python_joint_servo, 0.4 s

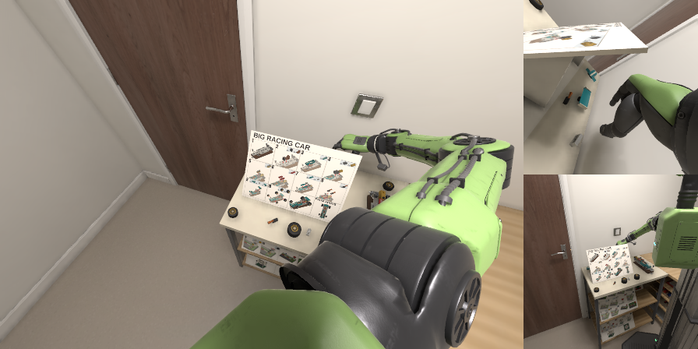R joints -37 79 55 39 47, 359 -672 168, 36 -25 -90, 86 46 22, 29, tips 15 17 124, 15 77 126, 7 44 74, -10 40 66. Torso joints 814. Base. Head -38 52. Camera 109 -47 762, 49 -38 -79, -61 -79 0
arm.servo_j([-0.647, 1.375, 0.967, 0.687, 0.828])
arm.gripper.move(0.029)
arm.move_thumb(0.015, 0.017, 0.124)
arm.move_index(0.015, 0.077, 0.126)
arm.move_middle(0.007, 0.044, 0.074)
arm.move_ring(-0.010, 0.040, 0.066)
torso.move(0.814)
base.move(0.000, 0.000, 0.000)
head.move(-0.662, 0.909)

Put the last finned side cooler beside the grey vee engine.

arm.servo_j([-0.649, 1.384, 0.959, 0.704, 0.837])
arm.move_thumb(0.015, 0.016, 0.124)
arm.move_middle(0.006, 0.044, 0.074)
torso.move(0.766)
